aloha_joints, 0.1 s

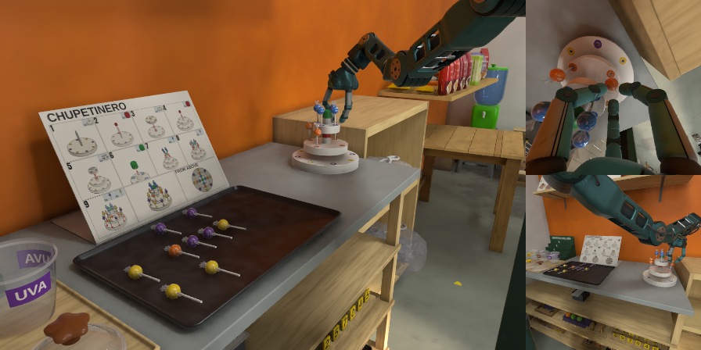R joints 23 55 53 39 -89 120, 654 -158 971, 3 5 -100, -72 -69 -6, 22, tips 0 -20 153, 16 9 153, -16 10 153. Torso joints 681. Base. Camera -341 796 1237, 79 -51 -33, -55 -84 -1
[0.402, 0.960, 0.929, 0.688, -1.549, 2.091, 0.15, 0.000, -0.020, 0.153, 0.016, 0.009, 0.153, -0.016, 0.010, 0.153, 0.681, 0.000, 0.000, 0.000]

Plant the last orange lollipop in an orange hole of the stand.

[0.407, 0.977, 0.958, 0.694, -1.585, 2.110, 0.19, 0.000, -0.023, 0.153, 0.020, 0.011, 0.153, -0.019, 0.011, 0.153, 0.681, 0.000, 0.000, 0.000]
